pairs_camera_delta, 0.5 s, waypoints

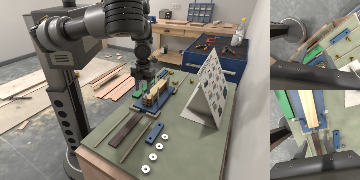R 39 0 788, 3 84 54, 85 27 -46, 52. L 61 -250 1096, 2 84 54, 100 -5 5, 53. Base. Camera 600, -2 -84 -54

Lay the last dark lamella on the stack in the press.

R: position x=-48 y=+116 z=-7 rotation rx=-0.1 ry=+0.0 rz=+0.9 | L: position x=+0 y=+0 z=+0 rotation rx=+0.1 ry=+0.0 rz=+0.0 | base forward=+0 left=+0 turn_left=+0.0
